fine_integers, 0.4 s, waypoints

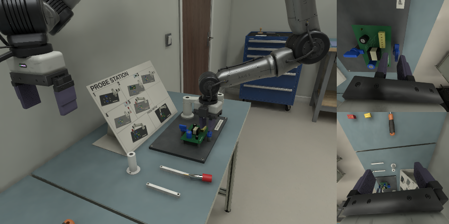R 562 -162 345, 0 0 -100, 0 -100 0, 94. L 103 74 83, 0 0 -100, 23 97 0, 25. Base. Camera 857 232 523, -83 -35 -44, -37 93 -4
56221,-16241,34521,-31413,-8,4,9400,10310,7425,8308,3601,31208,61,2486,0,0,0

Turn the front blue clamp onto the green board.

56239,-16262,34548,-31420,-7,-4,9400,10424,8499,5799,1278,31428,37,0,-8,0,0
